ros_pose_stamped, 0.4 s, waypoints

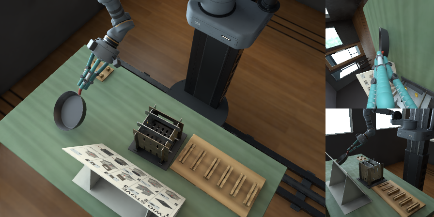R 583 -287 936, 83 -10 -55, -53 -48 -71, 16. Base. Camera 970 341 1960, -42 -26 -87, -57 82 3
pose: {position: {x: 0.5830, y: -0.2870, z: 0.9356}, orientation: {x: -0.745, y: 0.470, z: -0.427, w: 0.205}}
gripper: {position: 0.0158}
base: {forward: 0.0000, left: 0.0000, turn_left: 0.000}

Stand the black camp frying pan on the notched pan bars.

pose: {position: {x: 0.5783, y: -0.2871, z: 0.9301}, orientation: {x: -0.758, y: 0.372, z: -0.477, w: 0.246}}
gripper: {position: 0.0000}
base: {forward: 0.0000, left: 0.0006, turn_left: 0.000}
